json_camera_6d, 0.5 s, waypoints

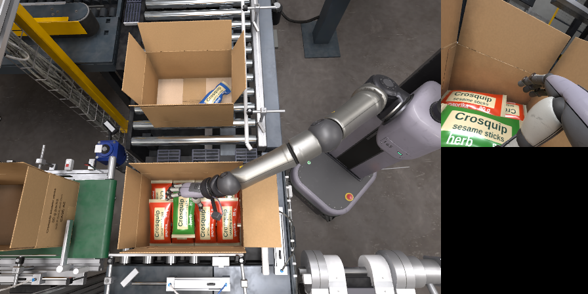R -120 188 888, -29 62 73, -93 -36 -7, 81, tips 12 -18 98, 18 97 99, 3 99 99, -10 99 96. Camera 1095, -4 -31 -95
{"arm": {"position": [-0.120, 0.188, 0.888], "rotation": [-0.214, 0.701, -0.681, -0.931, -0.357, -0.074], "gripper": 0.081, "thumb": [0.012, -0.018, 0.098], "index": [0.018, 0.097, 0.099], "middle": [0.003, 0.099, 0.099], "ring": [-0.010, 0.099, 0.096]}}

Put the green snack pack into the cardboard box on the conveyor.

{"arm": {"position": [-0.131, 0.219, 0.958], "rotation": [-0.201, 0.700, -0.685, -0.933, -0.351, -0.084], "gripper": 0.081, "thumb": [0.012, -0.019, 0.097], "index": [0.018, 0.098, 0.098], "middle": [0.003, 0.099, 0.099], "ring": [-0.010, 0.100, 0.096]}}
